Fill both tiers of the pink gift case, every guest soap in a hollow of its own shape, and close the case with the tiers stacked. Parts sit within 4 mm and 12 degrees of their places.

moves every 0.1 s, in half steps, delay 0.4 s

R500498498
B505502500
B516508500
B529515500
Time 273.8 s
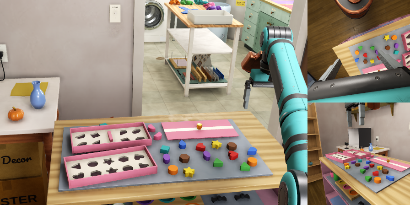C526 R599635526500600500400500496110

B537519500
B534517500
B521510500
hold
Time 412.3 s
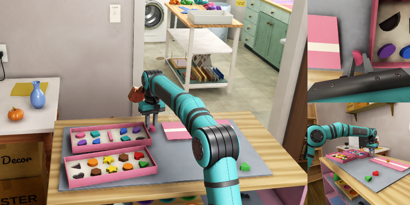C526 R508707611500600500411500455024

R486464465500546500500
R483478461500548500500
R483486459500548500500
R483492456500548500500
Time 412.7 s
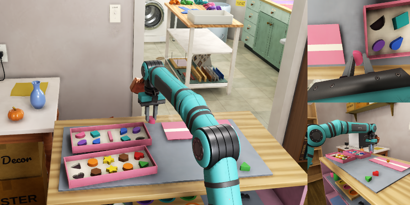C526 R507695609500600500406500467024

R483494458500548502500
R482498457500548502500
R481496456500548500500
R482496455500550500500
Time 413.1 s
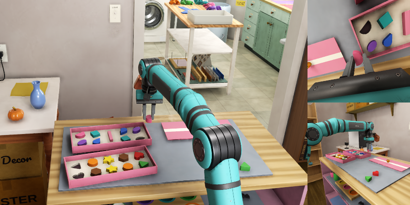C526 R504692603500600500400500492024

R483498456500550500500
R484498456500548500500
R483500459500548500500
R483502461500548500500
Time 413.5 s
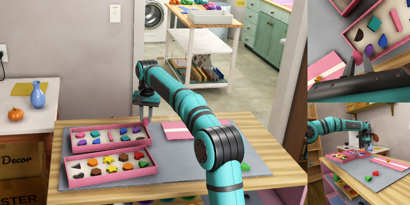C526 R501692597500600500402500519024

R484510465500548500500
R488516470500548500500
R492528476500542500500
R496538484500536500500
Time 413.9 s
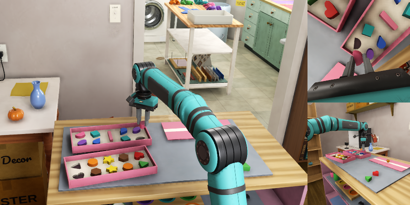C526 R498692590500600500410500544024

R498542491
R500538494500512500500
R501524496
hold
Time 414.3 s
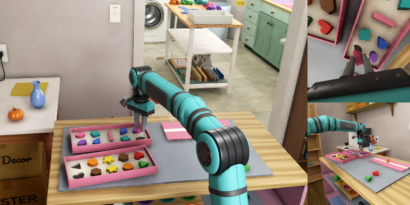C526 R496695586500600500424500565024

R501502499
hold
hold
hold
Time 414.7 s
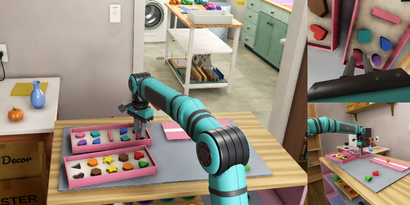C526 R495701585500600500430500571024

R501502499500502500500
R501508499500504500500
R501514499
R501516499
R501512499
R501508499
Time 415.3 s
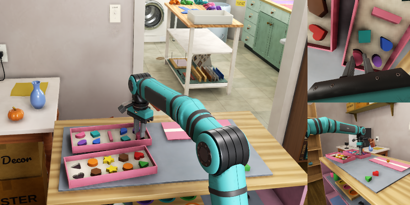C526 R495702585500600500430500571024

hold
hold
hold
hold
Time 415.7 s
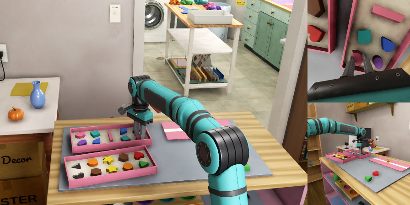C526 R495704586501600500431500572024

R503498497501500501510
R503498497501500501507
hold
hold
R501482499
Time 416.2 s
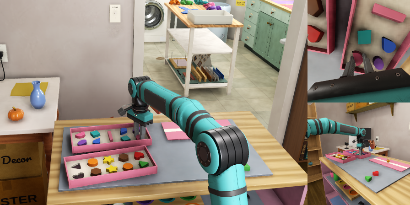C526 R495705586501600500431500572024

R501458499
R510442496
R524442492
R548454488
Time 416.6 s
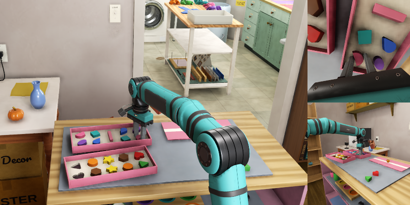C526 R495705585500600501431500572031

R573466482
R601476475500498500517
R621484472
R634490468
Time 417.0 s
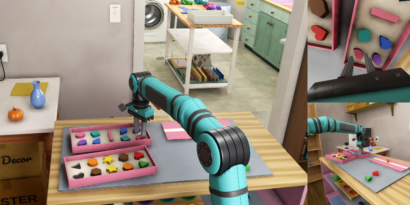C526 R496699585500600501431500572031

R638494467
R640496466
R640496466500498500500
R640498466
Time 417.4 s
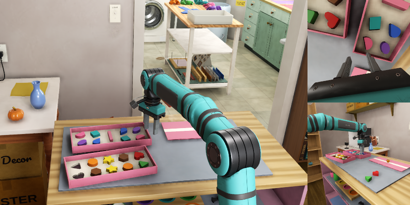C526 R509695582500600501430500572048

R640496466
R640498466
R640496467499498499500
R640498467
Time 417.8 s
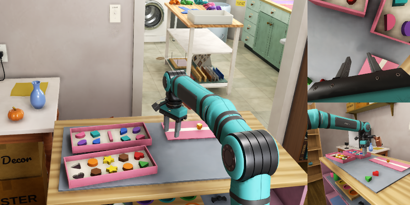C526 R531694577500600501430499572048

R640496467
R637500467501498499500
R634500467501498499500
R622506469
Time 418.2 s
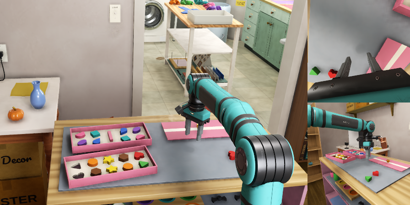C526 R553694572499600500430499571048

R603514474
R581522480
R557534484
R535532490
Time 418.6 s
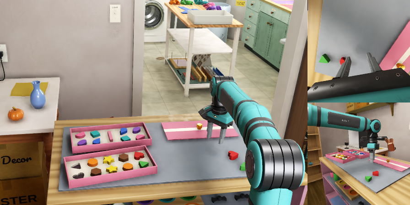C526 R574694568499600500429499570048

R518524493
hold
hold
R499498499500498500500
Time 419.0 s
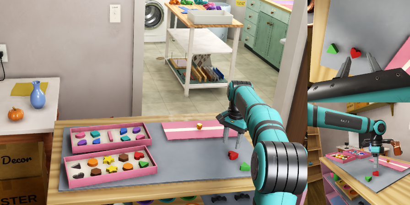C526 R589698564499600500428499570048

hold
hold
hold
hold
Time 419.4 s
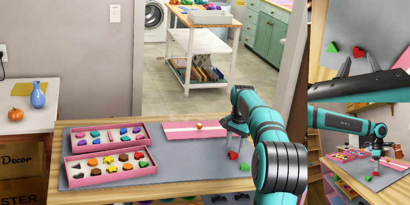C526 R591701563500600500428500570048

hold
hold
R499498499
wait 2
R497514497
R497528497
R499538499
R500536497
R500524497
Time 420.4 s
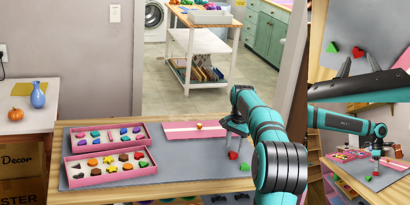C526 R591701564500600500428500569048

hold
hold
R499500499500500500483
hold
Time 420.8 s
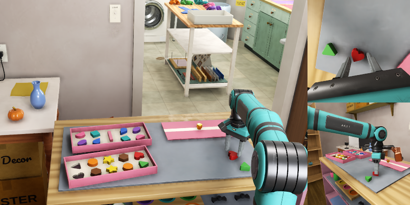C526 R591706564500600500428500569048

hold
hold
R500494497
R500472497501500499492
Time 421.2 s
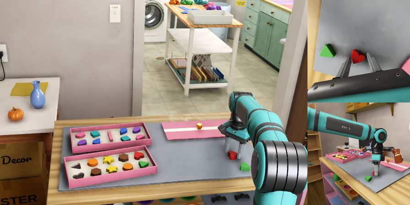C526 R591708564500600500428500569047

R497448497501502499500
R485428493501506499500
R466422488500512500500
R435432479500518500500
R409446472500520500500
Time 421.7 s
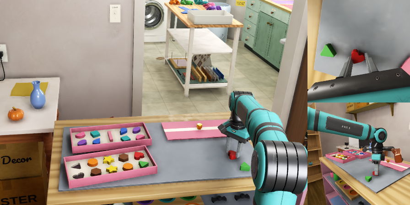C526 R591706564500600500428500569037

R383464464500522500500
R369478458499524501500
R357490456499524502500
R355494455499524502500
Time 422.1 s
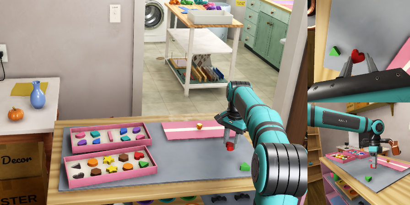C526 R585695562500600500433500574037

R353496455499524502500
R355496454501524503500
R354498455501524503500
R353500453501524503500
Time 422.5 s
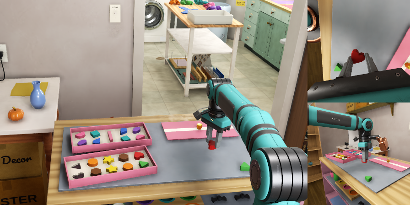C526 R565692556501600500443500582037

R354500455499524502500
R355500454499524502500
R354498455499522502500
R354498454500522500500
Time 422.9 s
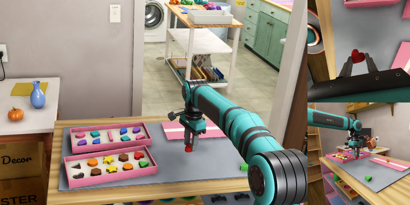C526 R545692550500600500452500588037

R353498454500524500500
R353498455499524502500
R353498455499524502500
R355498455499524502500
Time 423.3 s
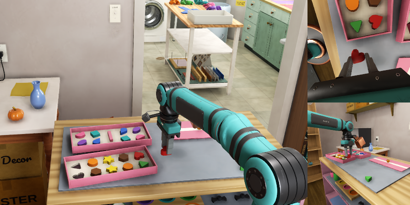C526 R519692542500600500466500594037

R354500456500524502500
R354498455500524502500
R356498455500524502500
R355498456500522502500
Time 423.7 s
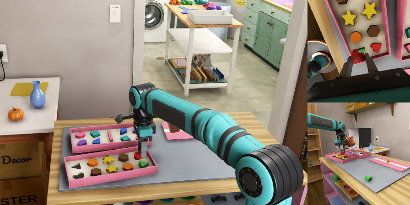C526 R499692536501600500477500597037

R360502457500522502500
R365506458500522502500
R384514463500524502500
R402522469500524502500
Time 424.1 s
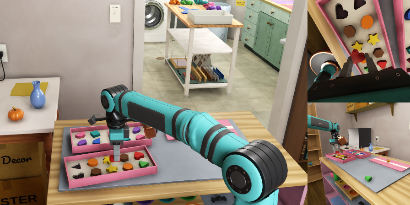C526 R473692528501600501491500600037

R430534477500522502500
R451544485498518502500
R473546490
R487542495
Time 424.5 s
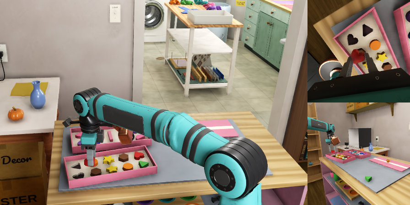C526 R452693522501600501504499600037

R498526496500502500500
hold
hold
R502498498
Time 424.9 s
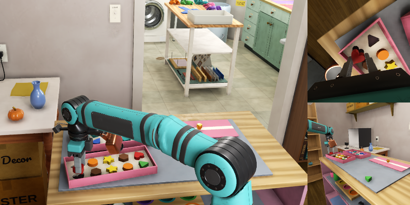C526 R444700520500600500513500599037

hold
hold
hold
hold
R504496499
